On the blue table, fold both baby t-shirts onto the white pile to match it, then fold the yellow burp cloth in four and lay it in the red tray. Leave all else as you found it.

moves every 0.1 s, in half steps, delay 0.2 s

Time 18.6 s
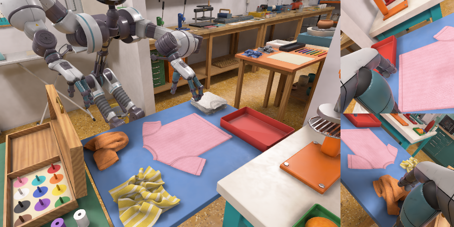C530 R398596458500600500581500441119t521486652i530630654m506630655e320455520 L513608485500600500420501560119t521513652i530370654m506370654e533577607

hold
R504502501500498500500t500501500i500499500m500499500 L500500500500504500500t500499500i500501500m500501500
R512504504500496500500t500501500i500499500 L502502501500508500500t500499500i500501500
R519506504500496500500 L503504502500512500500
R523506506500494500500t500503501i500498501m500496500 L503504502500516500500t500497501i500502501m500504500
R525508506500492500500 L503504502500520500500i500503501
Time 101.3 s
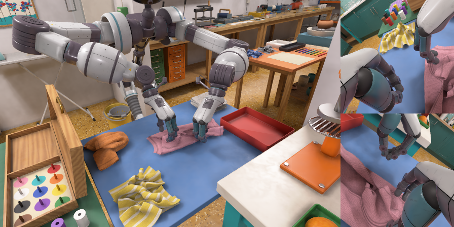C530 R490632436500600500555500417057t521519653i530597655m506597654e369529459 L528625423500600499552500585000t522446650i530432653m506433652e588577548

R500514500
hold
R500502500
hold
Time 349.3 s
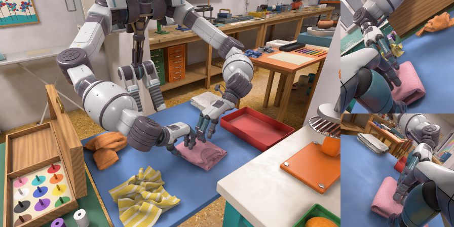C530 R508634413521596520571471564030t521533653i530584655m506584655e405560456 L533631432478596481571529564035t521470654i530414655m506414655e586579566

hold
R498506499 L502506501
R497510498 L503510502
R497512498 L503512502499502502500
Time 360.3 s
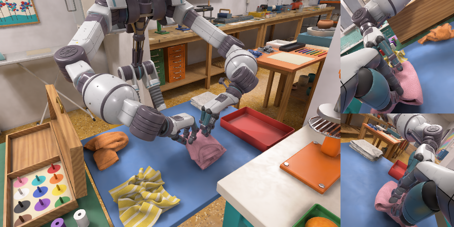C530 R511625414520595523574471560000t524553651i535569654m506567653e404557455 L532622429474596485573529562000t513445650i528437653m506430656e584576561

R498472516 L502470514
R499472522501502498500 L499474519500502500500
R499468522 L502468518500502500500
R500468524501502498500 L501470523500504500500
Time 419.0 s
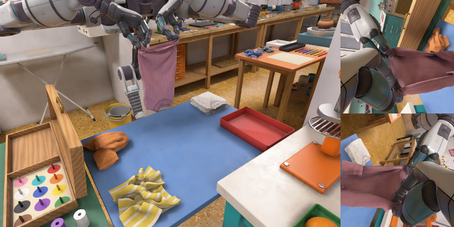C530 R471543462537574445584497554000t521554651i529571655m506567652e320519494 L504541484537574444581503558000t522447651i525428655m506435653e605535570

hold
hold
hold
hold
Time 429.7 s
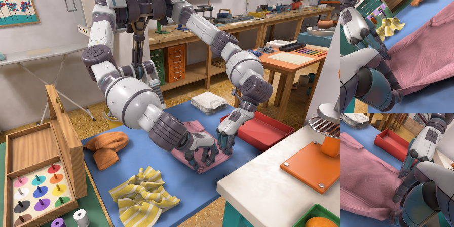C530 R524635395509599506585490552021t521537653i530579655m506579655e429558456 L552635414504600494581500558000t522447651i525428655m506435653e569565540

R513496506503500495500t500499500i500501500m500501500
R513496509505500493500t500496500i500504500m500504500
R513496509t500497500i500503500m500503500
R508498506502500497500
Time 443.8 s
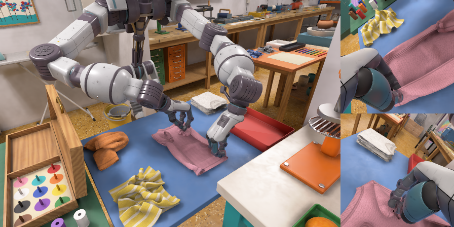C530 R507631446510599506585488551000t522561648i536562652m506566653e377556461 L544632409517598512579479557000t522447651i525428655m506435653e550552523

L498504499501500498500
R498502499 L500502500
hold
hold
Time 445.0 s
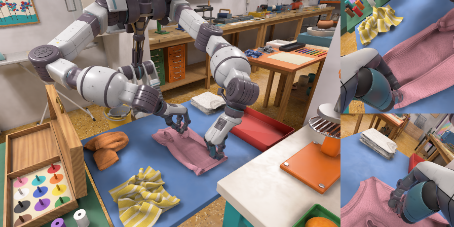C530 R505633444511599507584487552000t522561648i536562652m506566653e376557461 L543633408520597514578476557000t522447651i525428655m506435653e545552521

R491504491497500508500 L503502500498500503500
R492502494495498507500t504520490 L502502501498500503500i504526489
R492502494495498507500t503512495i493490495m500494497 L502500501497500505500t502479491i504521492m500504498
R493500495495500507500t501497501i494499499m500499499 L502498501495500507500t500494498i504511496m500499500
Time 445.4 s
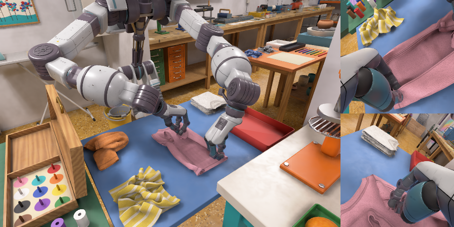C530 R503634443508600505585491552000t522561648i536562652m506566653e376555461 L543633408518598512579478557000t522447651i525428655m506435653e546552522

R494498498497500508500t500483504i496508501m500507501 L499500502495500507500t499509502i504499500m500492502
R494498498494500508500t502484505i499504501m500504501 L497500500495500507500t497507502i502501500m500494502
R495498497495500507500t504482505i500508501m500507501 L500498500495500507500t497511502i501497500m500492502
R495498497495500507500t501492502i499505501m500503501 L500498500495500507500t499505501i500499500m500498501
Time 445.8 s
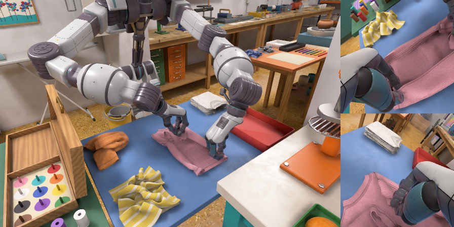C530 R501634442502600502585497553000t519554650i531567653m506569653e377554460 L542633408514599509580483558001t523451652i529429655m506431654e550554524

R497498498497500505500t500494500i499507500m500505500 L497500500494500508500t500505500i500496500m500496500
R498498499497500505500t500499500i499502500m500501500 L500500500494500508500t500500499i500499500m500500499
R498498499497500505500t500497500i500504500m500504500 L503500500495500507500t500503500i500497500m500497500
R498498499497500505500i500501500m500502500 L498500499495500507500t501500500i500499500m500499500
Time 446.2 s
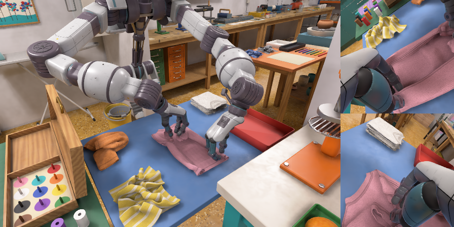C530 R500634441498600499585502553013t522541653i530575654m506575654e377552460 L542633408509599506581490558012t521459654i530426655m506426655e553556526

R497498498497500508500t500495500i500505500m500505500 L496500499495500507500t500504500i500496500m500496500
R497498500497500508500t500499500i500501500m500501500 L498500499495500507500t500501500i500499500m500499500
R500498500497500505500t500496500i500504500m500504500 L501498498495500507500t500504500i500496500m500496500
R498500499497500505500t500495500i500505500m500505500 L500500500495500507500t500506500i500494500m500494500
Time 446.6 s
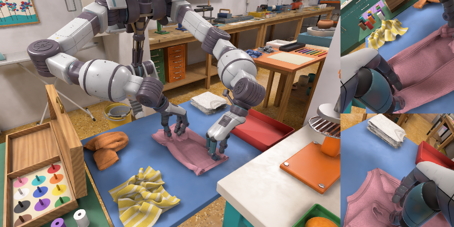C530 R499633440494600497585507553020t521538653i530578654m506578654e378551459 L541633408504600502581495559017t521461653i530423655m506423654e555558528

hold
R500498500
hold
L500500500
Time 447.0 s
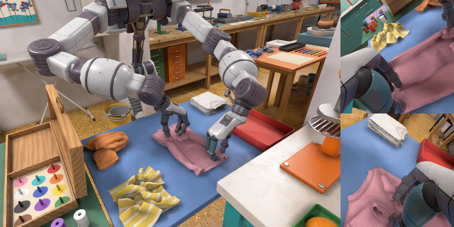C530 R499633440491599495584510553029t521533653i530583654m506583654e379550458 L541633408501600500581500559028t521466653i530417655m506417655e557559529

L498500499500500503500t500501500
R500496500 L492500494499500504500
R498490499t500499500i500501500 L483500490497500505500i500499500m500499500
R497484498 L478498487495500507500e489496492
R497480498498500499500 L476496485494500508500e491490489
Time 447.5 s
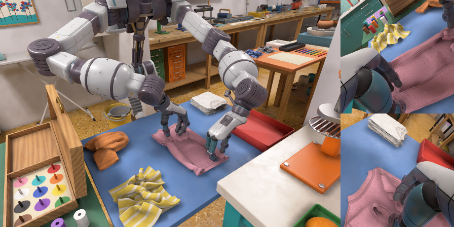C530 R499633440491599495584510553030t521533653i530583654m506584654e379550458 L541633407499600500581501559030t521467653i530417655m506417655e555559529

R497472498500500497500 L477492484e489484488
R495466494502500497500m500501500 L478488489498500503500t500501500e495486489
R491462489503500495500 L482480495500500500500e510486500
R489464485505500493500t500499500e484484501 L489474505501498498500i500499500m500499500e527488510
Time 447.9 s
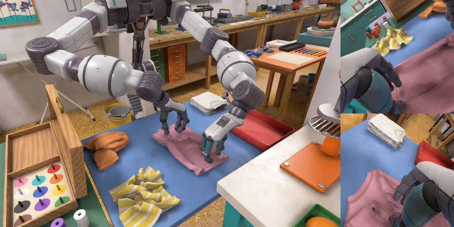C530 R499628440492600494584510553031t521532653i530584654m506584654e377548458 L535632404494600497581506558031t521468653i530416655m506416655e553558527

R485470477505500493500 L496468519502498497500e552488524
R483472466505500493500i500501500m500501500 L502460531502498497500t501501500
R480482462505500496500 L504464542503496495500
R483486458503500495500 L504468547505496496500
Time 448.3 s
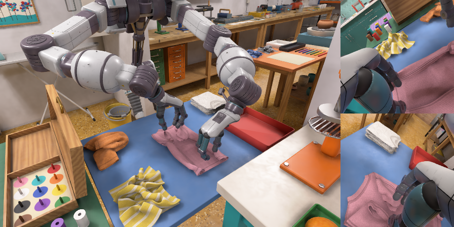C530 R496620436497600497585505553032t521531653i530584654m506585654e374545459 L533627405496600497581505559032t521468653i530415655m506415655e559554529

R488488458502500497500 L503472548504498498500
R492494460501500498500 L501478547503498500500
R498496462 L499484546
R502496460 L499486546502498501500e547486538
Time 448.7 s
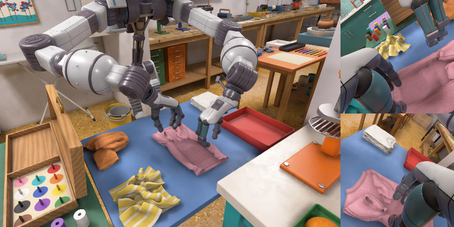C530 R493617428500600500585500553033t521531653i530585654m506585654e373546459 L533620415500600499579501561034t522469653i530415655m506415655e574551538

R504496459 L498488548
R505496462e523494492 L499486546502498501500
R507498463 L499490543
R508498464 L498492540
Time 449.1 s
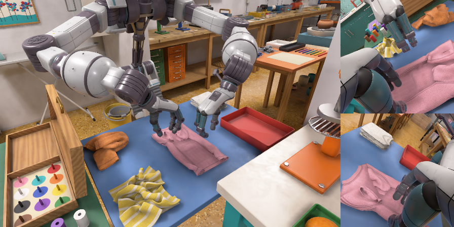C530 R493616419500600500585500553033t521531653i530585654m506585654e377546458 L533617425500600500578500563034t522469653i530415655m506415655e584548546

R509500467 L497498539500498500500
R509500470 L496498537
R510498475 L495496531
R508500481 L497498525
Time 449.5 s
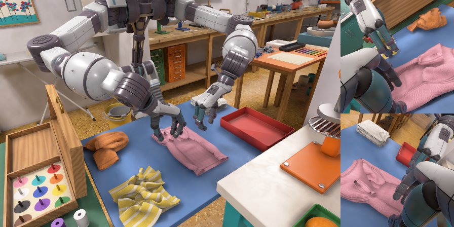C530 R494616412500600500585500553034t521531653i530585654m506585654e383546456 L533615434500600500577500564034t522469653i530415655m506415655e591547553

R504500488 L498500513
L499502504502500501500
hold
R500500500
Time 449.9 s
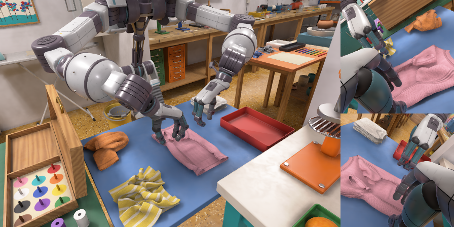C530 R496616408500600500585500553034t521531653i530585654m506585654e387546455 L532615439500600500577500564034t522469653i530415655m506415655e594547557

R503500500 L499500502
R509500494 L489500505500502500500e501494498
R519502487i500499500m500499500 L478500507500504500500e498494496
R525504481 L467500509500506500500e496498495
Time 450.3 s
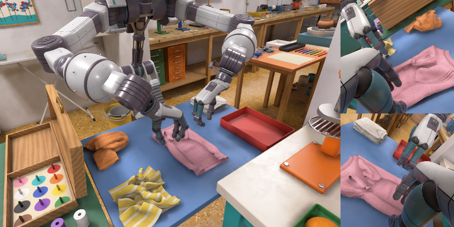C530 R496616407500600500585500553034t521531653i530585654m506585654e387546455 L532615439500600500577500564034t522469653i530415655m506415655e594547557

R531506478501498498500t500501500 L460502511500508500500e495502494
R533512477t500503500 L455506512500510500500e491506491
R536510477t501507499i500497500m500498500 L452506513500512500500t500501500i500499500m500499500e489504488
R538512478499498502500t501500500i500501500m500500501 L450508511500512500500
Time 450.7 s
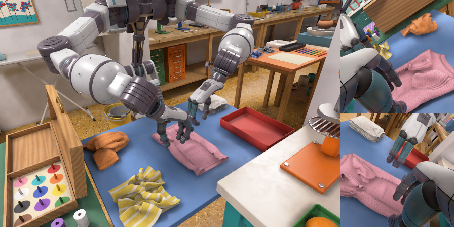C530 R501617404500600500585500553033t521531653i530584654m506585654e394547454 L526615441500600500580500561034t522469653i530415655m506415655e594547556

R537516479t500504499i500497499m500498499 L449510510500512500500
R538518480t500498500i500499500m500499500e556502498 L449510506500512500500
R536518484498498499500t500502500e552502500 L450512501500512500500
R532520486501498496500t501508498i499495499m500497499e548510502 L452516498500512500500
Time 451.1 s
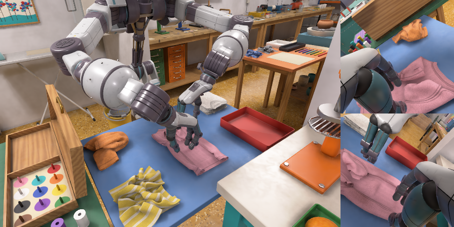C530 R509620399500600501584499555028t522535653i530583654m506584655e406549453 L515617444500600500584500553035t522470653i530414655m506414655e591548553

R526524487503500492500t500500501i500499500m500498500e541516504 L455520498500510500500
R524526490504500491500t500501500i500499500 L456526496500510500500
R525524493505500489500t500504500i500497500m500498500 L461526492500510500500
R520528497506500492500t500498500i500502500m500501500 L466530493500510500500
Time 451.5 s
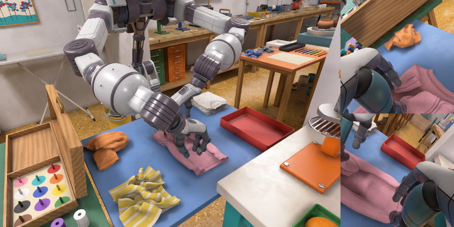C530 R516624396503600502583496555020t522540652i530579654m506581654e417551453 L505620444500600500589500546035t522470653i530414655m506414655e586551548

R515526496505500493500t499497501i500501501m500500501 L470528494499508502500
R514520498502500494500m500500501 L476526493499506502500
R510518500502500494500 L480522493500506500500
L488512496
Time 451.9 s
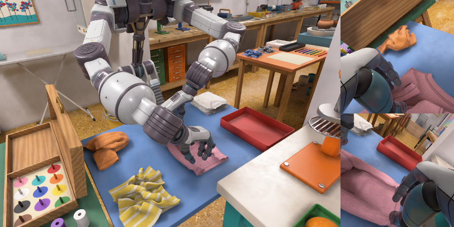C530 R521629395509599507583488555022t522538653i530580654m506581654e425555455 L497626442500600500592500540035t522470653i530414655m506414655e580555544

R500504500
hold
hold
R502502501 L497504505
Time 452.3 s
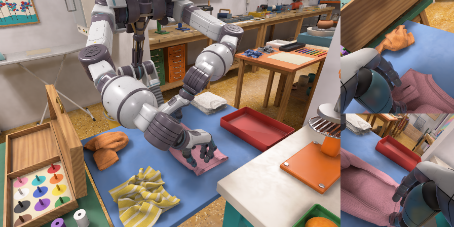C530 R522632395512599508582486555024t521536654i530581655m506580655e427557456 L495629441500600500593500537035t522470653i530414655m506414655e577557543

R502506501 L493506507e503498500
R500510503 L490512510e502500501
R500510503 L491514509e500504503
R502512501 L495516507e499508502
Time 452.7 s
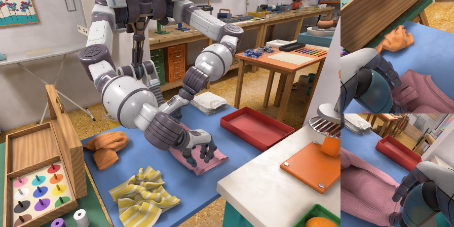C530 R522633396512599508582486555024t521536654i530581655m506580655e427558456 L494630442500600500593500537035t522470653i530414655m506414655e577557543

R500516500502500501500 L498518503e497510500
R500514500 L500518500
R500510500 L501514498
hold
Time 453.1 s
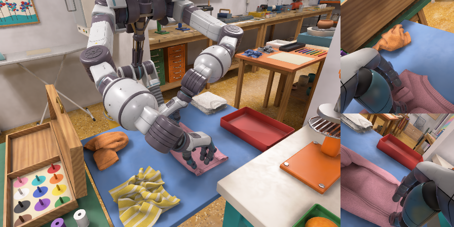C530 R522635396512599508582486555024t521536654i530581655m506580655e428559456 L492633444500600500593500537035t522470653i530414655m506414655e577559543

R500502500
hold
hold
hold
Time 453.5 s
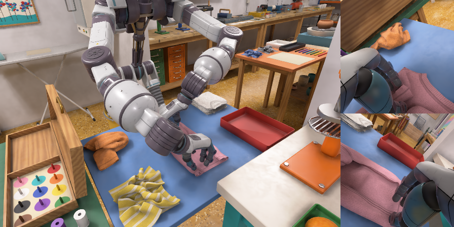C530 R522637396512599508582486555024t521536654i530581655m506580655e429559457 L493635443500600500593500537035t522470653i530414655m506414655e576560543

R500502500
R500504500
hold
R502504501
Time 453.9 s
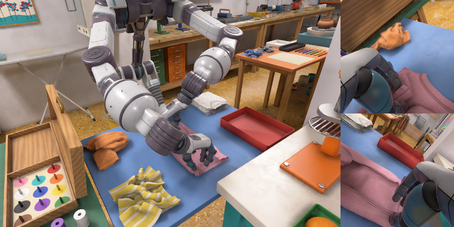C530 R522637396511599508582486555024t521536654i530581655m506580655e429559457 L493635443500600500593500537035t522470653i530414655m506414655e577560543

hold
R500504500
R500504500
hold
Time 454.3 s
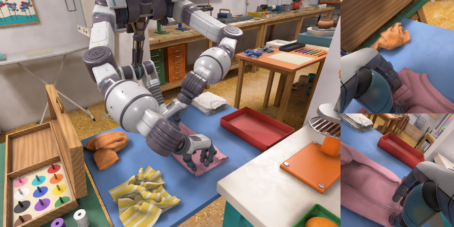C530 R522638396511599508582486555024t521536654i530581655m506580655e430560457 L493635443500600500593500537035t522470653i530414655m506414655e577560543

R500504500
R500504500
hold
hold
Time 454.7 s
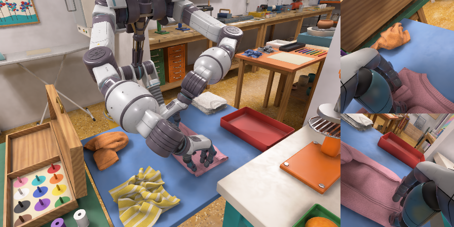C530 R522638396511599508582486555024t521536654i530581655m506580655e430560457 L493635443500600500593500537035t522470653i530414655m506414655e577560543

Rt500502500i500498500m500498500
R498502499
R497502498t500503500i500497500m500497500
R495504497t501503499i500497499m500498499
R493504495t501509497i500494498m500496498
R493502495t500503500i500497500m500497500
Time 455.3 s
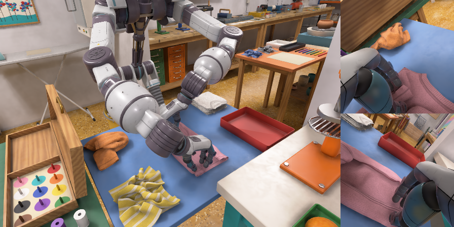C530 R522638396511599508582486555021t521537653i530579655m506578655e430560457 L493635443500600500593500537035t522470653i530414655m506414655e577560543

R495502497t500506499i500496499m500498499
R495502497t502516495i500490497m500495498
R495504497t503529488i499480492m500489495
R495504497t503527488i499482493
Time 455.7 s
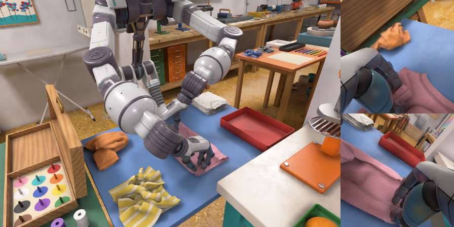C530 R521639395511599508582486555010t522544652i530574654m506575654e430560457 L493635443500600500593500537035t522470653i530414655m506414655e577560543

R495502497m501493498
R495502497i500484493
R495504497t504519491i500483493m501494498
R497504498t504520491i500482493
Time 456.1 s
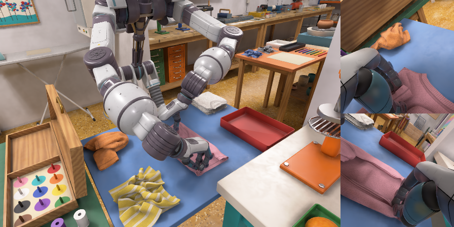C530 R520639394511599508582486555000t521557648i529568652m506567651e431560457 L493635443500600500593500537035t522470653i530414655m506414655e577560543

R498504499m500493498
R500504500t504521490i500481492
Rt504522490m500492497
Ri499481492
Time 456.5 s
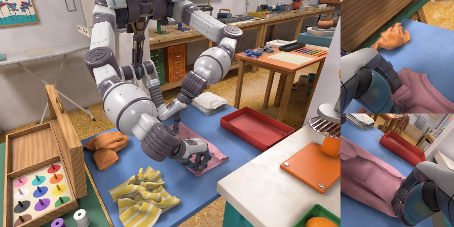C530 R519640394512599508582486555000t522556649i529568653m506566652e431561457 L493635443500600500593500537035t522470653i530414655m506414655e577560543

L500502500
Rt504522490i498480492m501493497
R501504498t504523489i500479491
hold
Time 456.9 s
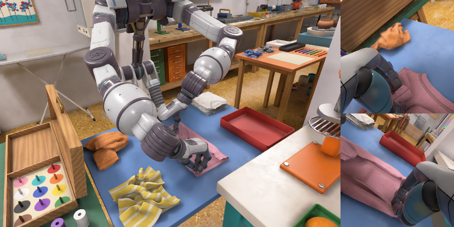C530 R519640394512599508582486555000t521557649i529568653m506565652e431561457 L493635444500600500593500537035t522470653i530414655m506414655e577560543

Ri500478490m500492496
Rt503522489i493483492
Lt500499500i500501500m500501500
Ri495483492m501491496 L503500500t500497500i500503500
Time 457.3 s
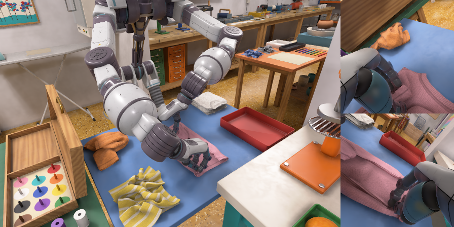C530 R519640394512599508582486555000t522560648i536562652m506565653e432561458 L493635444500600500593500537035t522470653i530414655m506414655e577560543

Rt507521490i500480491 L506500502t500492499i500506499m500503499
L508500503t501484496i500511497m500506498
L509500501t502475492i499516495m500509497
Rt506520490 L507500500t503472490i499518494m500511497
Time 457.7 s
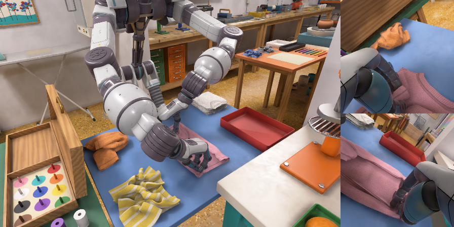C530 R519640394512599508582486555000t518560648i533563653m505565653e431561458 L493635444500600500593500537027t522465653i530418654m506416654e577560544

L506500502t499511504i500494503m500498502
Rm502490495 L506502502i501490504m500498503
L506502502t499505502i500498501m500498501
Rm501490495 L506500502t501483495i500512496m500507498
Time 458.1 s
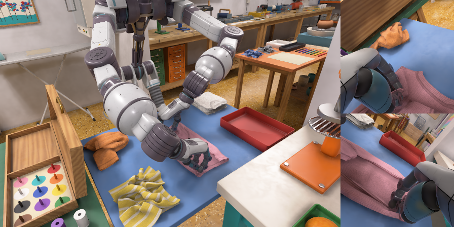C530 R519640394512599508582486555000t520562648i534560652m505565653e431561458 L495635444500600500593500537002t523449649i529428652m506425652e578560545

L504500501t503472491i499518494m500510497
L504500501t503474490i500517494m500510497
Lt503479491i500515495m500507498
L503500500t503478490i500517494m500505498
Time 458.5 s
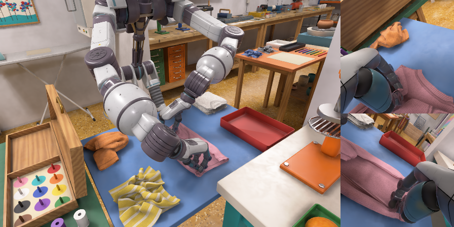C530 R519640394512599508582486555000t520563648i534560652m505565653e431561458 L496635445500600500593500537000t522448650i529429652m506429652e579560545

L503500500i499518493
Lt504477490i498519493m501505499
hold
L503500500i499520492
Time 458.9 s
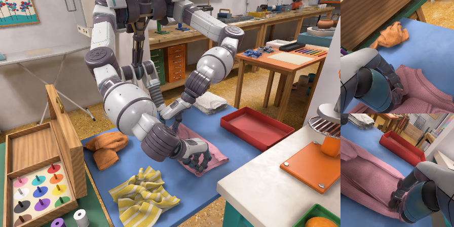C530 R519640394512599508582486555000t520563647i534560652m505565653e431561458 L497635445500600500593500537000t521446649i531429653m506433651e579560546

Lt505475489i500522491m500506498
Lm500507497
L500502500t505475488
Lt505474488i499523491
Lm501507497
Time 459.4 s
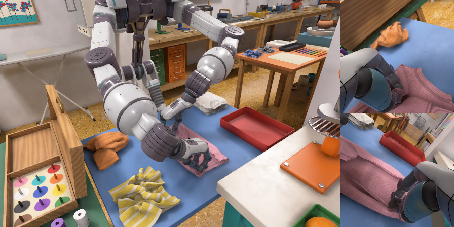C530 R519640394512599508582486555000t520563647i534560652m505565653e431561458 L497635445500600500593500537000t521446650i530429654m506433652e579560546

hold
Lm500508497
Lt504474488
hold
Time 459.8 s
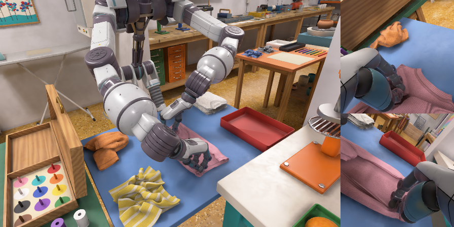C530 R519640394512599508582486555000t520563647i534560652m505565653e431561458 L497635445500600500593500537000t521445650i535432654m507433652e579560546

Li494521490m501508496
Lt505474487
Li497522490
Li502524490
